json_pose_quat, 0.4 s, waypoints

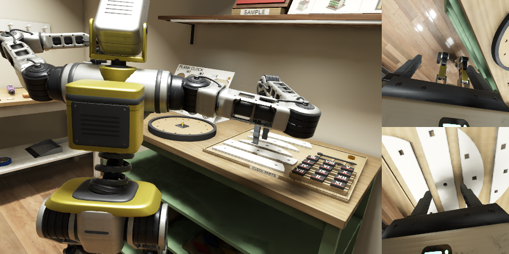R 234 -488 68, 0 0 -100, 78 -62 0, 70. L 360 162 171, 0 0 -100, 0 -100 0, 110. Base. Camera -744 -204 388, 96 -2 -29, 1 -100 8
{"right": {"position": [0.234, -0.488, 0.068], "rotation": [0.001, -0.900, -0.436, -0.003], "gripper": 0.070}, "left": {"position": [0.360, 0.162, 0.171], "rotation": [0.000, 1.000, 0.001, 0.000], "gripper": 0.110}, "base": [0.000, 0.000, 0.000]}

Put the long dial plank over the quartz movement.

{"right": {"position": [0.234, -0.488, 0.025], "rotation": [0.000, -0.900, -0.436, -0.001]}}
